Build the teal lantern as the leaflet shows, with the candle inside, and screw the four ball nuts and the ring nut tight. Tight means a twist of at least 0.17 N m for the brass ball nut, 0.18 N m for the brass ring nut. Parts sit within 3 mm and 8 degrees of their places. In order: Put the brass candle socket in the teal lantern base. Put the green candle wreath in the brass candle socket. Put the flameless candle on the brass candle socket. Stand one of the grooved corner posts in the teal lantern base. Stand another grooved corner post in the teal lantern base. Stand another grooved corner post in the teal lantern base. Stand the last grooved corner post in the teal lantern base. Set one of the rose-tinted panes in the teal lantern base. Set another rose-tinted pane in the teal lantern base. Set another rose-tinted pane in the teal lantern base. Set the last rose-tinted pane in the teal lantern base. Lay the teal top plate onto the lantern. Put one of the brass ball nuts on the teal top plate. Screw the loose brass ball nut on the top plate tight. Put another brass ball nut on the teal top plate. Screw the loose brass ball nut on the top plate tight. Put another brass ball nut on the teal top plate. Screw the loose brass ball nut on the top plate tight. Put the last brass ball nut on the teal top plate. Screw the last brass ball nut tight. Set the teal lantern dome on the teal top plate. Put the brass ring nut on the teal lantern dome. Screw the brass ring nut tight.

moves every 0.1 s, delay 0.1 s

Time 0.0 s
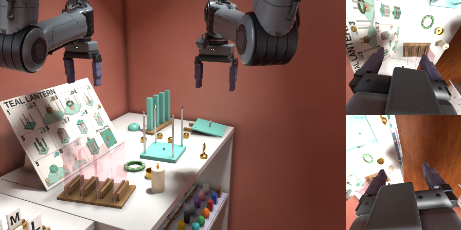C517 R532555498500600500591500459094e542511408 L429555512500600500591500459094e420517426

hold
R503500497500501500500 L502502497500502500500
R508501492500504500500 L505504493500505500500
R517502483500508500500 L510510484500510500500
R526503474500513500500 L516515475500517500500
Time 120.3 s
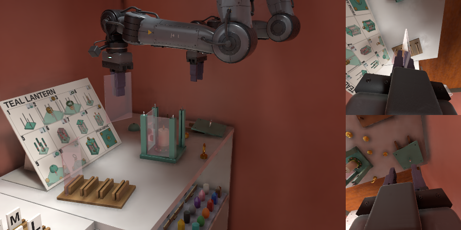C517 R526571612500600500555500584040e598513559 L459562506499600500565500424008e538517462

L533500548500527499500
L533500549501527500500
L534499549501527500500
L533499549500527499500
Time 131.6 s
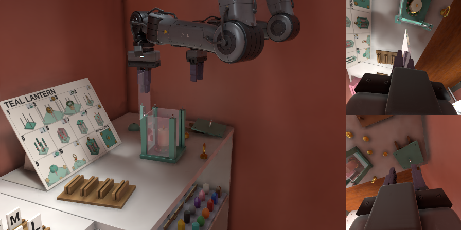C517 R526571612500600500555500584040e598513558 L476563519499600500596501471008e538516452

L546498537500502500500
L544500536
L540501532500501499500
L527505522500501499500
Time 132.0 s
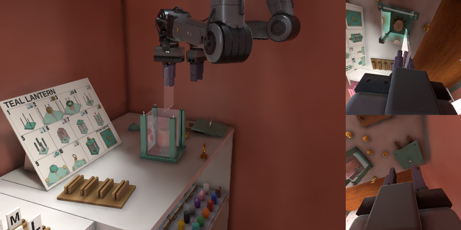C517 R526571612500600500555500584040e598513558 L496561535499600500595501469008e532517452

L513508511
L504506503
hold
L501500500
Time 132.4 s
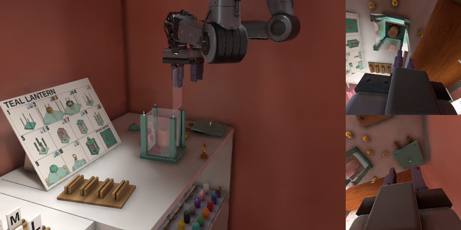C517 R526571612500600500555500584040e598513558 L504563541500600500595500468008e530517455

hold
L500501500
L499504500
L500508500501501499500
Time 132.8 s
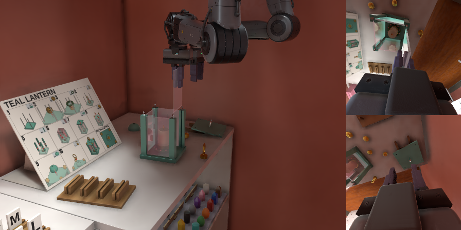C517 R526571612500600500555500584040e598513558 L504563541500600500595500468008e530517455

L500510500
L500510500
L499509500
L500508500
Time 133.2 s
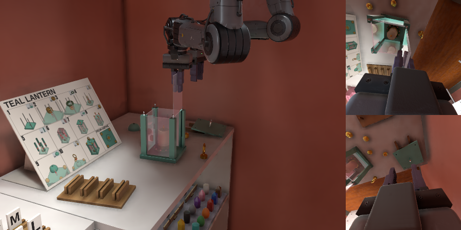C517 R526571612500600500555500584040e598513558 L504568541501600501595499468008e531517455

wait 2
L500500500
hold
L500501500
L500506500
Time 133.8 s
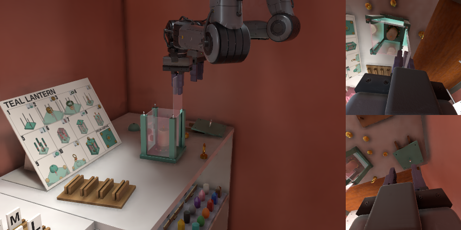C517 R526571612500600500555500584040e598513558 L504570541501600501595499468008e531517454

L500514500
L500525500
L500533500
L500536500
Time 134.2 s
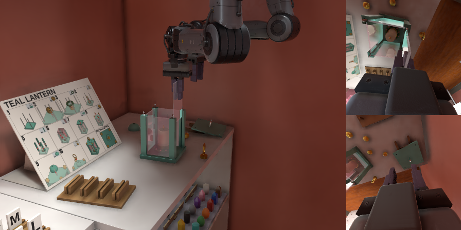C517 R526571612500600500555500584040e598513558 L504576541501600501595499468008e531517454

L500537501
L500537500
L500536500
L500531500
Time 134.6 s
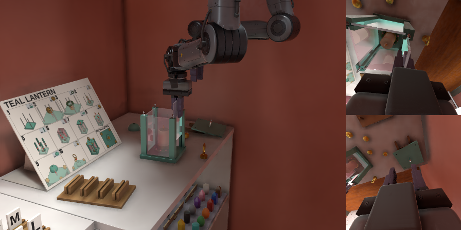C517 R526571612500600500555500584040e598513558 L504591541501600500595499468008e530517457

L500524500
L500516500
L500510500
L500505500
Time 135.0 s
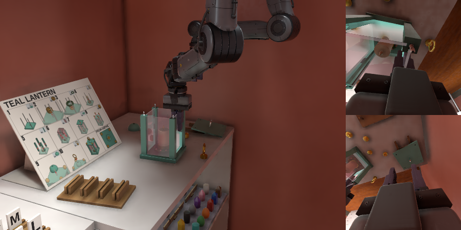C517 R526571612500600500555500584040e598513558 L504604541501600501595499468008e528518460

hold
hold
L500497499
L500489499
L500477500
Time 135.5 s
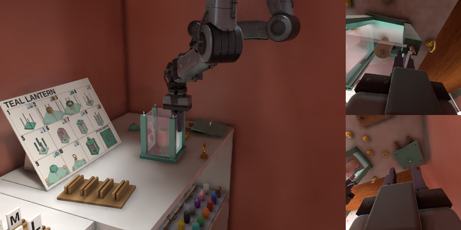C517 R526572612500600500555500584040e598513558 L504604541501600501595499468008e528518460

L500470500
L500469500
L499469500
L499469500
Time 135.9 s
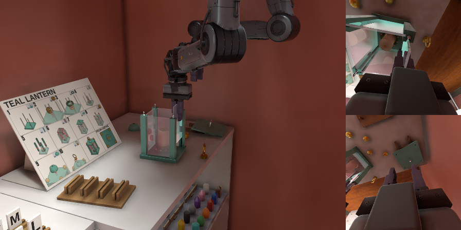C517 R526571612500600500555500584040e598513558 L504594541501600501595500468008e530517456

L500469500
L501469500
L500469500
L500469500
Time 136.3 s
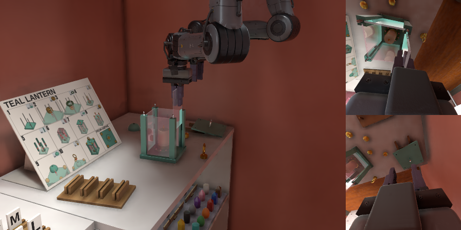C517 R526571612500600500555500584040e598513558 L504580541501600501595500468008e531517454

L500470500
L500475500
L500482501
L500491501
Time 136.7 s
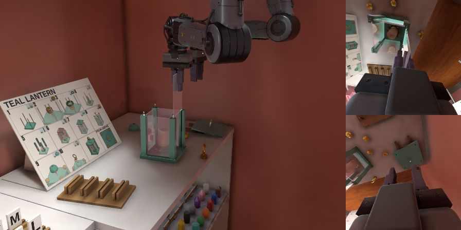C517 R526571612500600500555500584040e598513558 L504566541501600501595500468008e532517455

L500497500
hold
hold
L499505500
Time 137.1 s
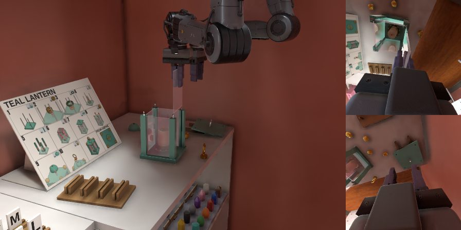C517 R526571612500600500555500584040e598513558 L504563541501600501595499468008e532517455

L499509501
L500510501
L500510500500499500500
L500509500
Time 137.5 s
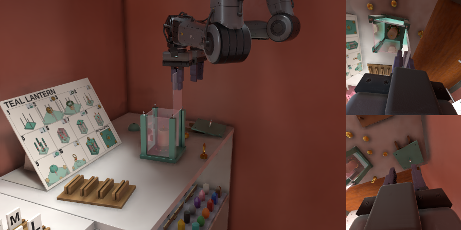C517 R526571612500600500555500584040e598513558 L504566541501600501595499468008e532517455

L500508500
hold
L500501500
hold
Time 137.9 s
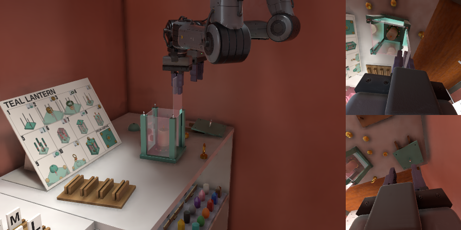C517 R526571612500600500555500584040e598513558 L504569541501600501595499468008e532517455

hold
L500507500
L500515500
L500525500
L499533500
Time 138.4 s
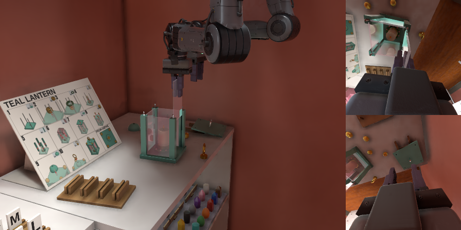C517 R526571612500600500555500584040e598513558 L504573541501600500595499468008e531517455

L499536500
L500536500
L500537500500500501500
L499536500
